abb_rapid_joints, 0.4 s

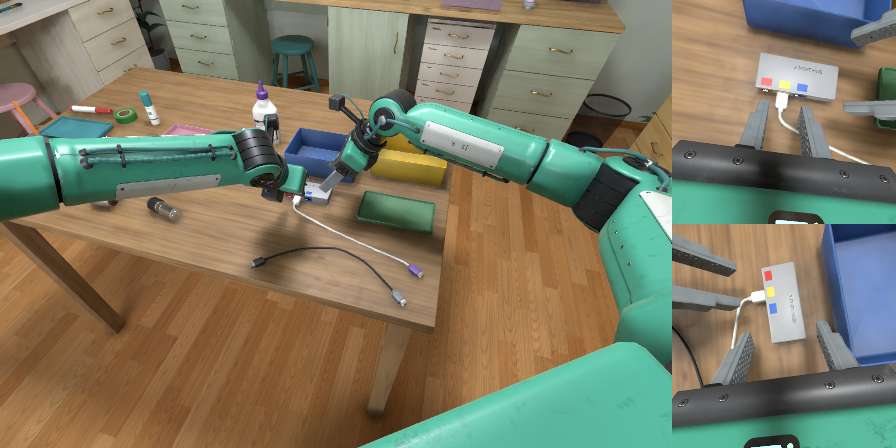R joints 66 47 -69 90 -95 59 -19, 704 -210 76, 32 48 -82, 83 -56 0, 68. L joints 93 7 -111 81 67 -45 -125, 696 -117 68, 47 -33 -82, -56 -83 1, 32. Torso joints 566. Camera 131 -27 576, 64 -22 -74, -32 -95 0
T_ROB_R: MoveAbsJ [66.2,46.8,-69.1,89.8,-95.4,59.4,-19.1], vmax, fine, tool0;
T_ROB_R: g_MoveTo 68.0;
T_ROB_L: MoveAbsJ [93.2,6.9,-110.5,81.1,66.7,-45.4,-125.1], vmax, fine, tool0;
T_ROB_L: g_MoveTo 32.2;
Set_torso [566.0];

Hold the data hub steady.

T_ROB_R: MoveAbsJ [66.5,46.7,-70.3,89.5,-95.0,58.5,-19.3], vmax, fine, tool0;
T_ROB_L: MoveAbsJ [92.8,6.9,-110.6,80.8,66.5,-45.2,-125.2], vmax, fine, tool0;
